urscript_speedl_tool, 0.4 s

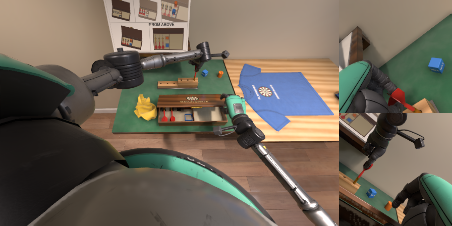R 248 481 336, -2 78 62, -1 -62 78, 15, tips 15 26 124, 15 68 125, 6 43 74, -10 40 66, -21 39 60. L 159 494 587, 2 100 9, 0 9 -100, 0, tips 14 -40 122, 17 -57 125, 7 -45 63, -10 -42 56, -22 -42 51. Base. Head 24 59. Camera 636, 0 86 50, 100 0 0

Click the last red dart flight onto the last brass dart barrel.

speedl(in_tool([0.000, 0.000, 0.000, 0.00, 0.00, 0.00]), a=5) # right
rq_move(221) # right
set_thumb([0.000, 0.000, 0.000]) # right
set_index([0.000, 0.000, 0.000]) # right
set_middle([0.000, 0.000, 0.000]) # right
set_ring([0.000, 0.000, 0.000]) # right
set_little([0.000, 0.000, 0.000]) # right
speedl(in_tool([0.000, 0.000, 0.000, 0.00, 0.00, 0.00]), a=5) # left
rq_move(241) # left
set_thumb([0.001, 0.025, 0.004]) # left
set_index([-0.003, -0.019, 0.001]) # left
set_middle([0.000, 0.004, 0.007]) # left
set_ring([0.000, 0.000, 0.008]) # left
set_little([-0.001, 0.001, 0.007]) # left
set_base([0.000, 0.000, 0.000])
set_head([0.00, 0.00])
